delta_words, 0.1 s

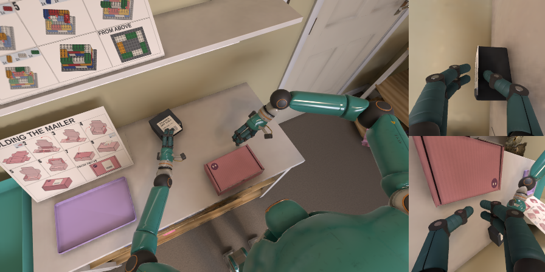R 137 753 402, -53 80 -27, -71 -60 -36, 12, tips 0 -15 145, 12 14 147, -12 14 147. L -165 815 475, 5 4 100, 0 100 -4, 22, tips 0 20 146, 12 -19 147, -12 -19 147. Base. Camera 891, -1 87 49, 100 1 0

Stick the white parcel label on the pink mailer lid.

R right 0 open 1t500500500i500501500m500500500 L right 0 close 10t500496500i500505500m500505500 B500500500
